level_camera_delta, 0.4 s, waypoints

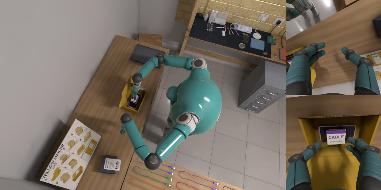R -4 1399 754, -2 100 -2, -36 -2 -93, 69, tips 0 -43 146, 12 44 147, -12 43 147. L -64 1341 425, -1 100 4, -72 3 -70, 42, tips 0 30 146, 12 -29 147, -12 -30 147. Base. Camera 1510, 3 88 47, 100 -4 0

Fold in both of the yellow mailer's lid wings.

R525472545498471507474t500512500i500481500m500481500 L462501535509535503480t500488499i500512499m500511499 B500500500
